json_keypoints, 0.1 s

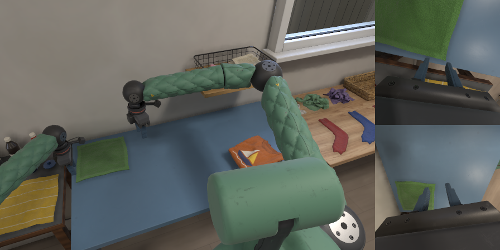R 745 99 1014, 3 -1 -100, -98 -20 -3, 39. L 815 424 850, 0 -5 -100, -100 4 0, 41. Base. Camera -73 221 1714, 71 -29 -64, -39 -92 -1
{"right": {"points": [740.5, 100.4, 1133.7, 773.4, 105.2, 1014.7, 715.7, 93.7, 1012.8]}, "left": {"points": [814.8, 430.4, 969.6, 784.8, 425.2, 849.6, 845.3, 422.5, 849.9]}, "base": [0.0, 0.0, 0.000]}

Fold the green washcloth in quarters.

{"right": {"points": [754.8, 128.0, 1089.1, 786.9, 131.0, 969.9, 728.5, 124.1, 968.4]}, "left": {"points": [814.5, 427.0, 965.6, 784.4, 423.1, 845.6, 844.9, 420.0, 845.8]}}
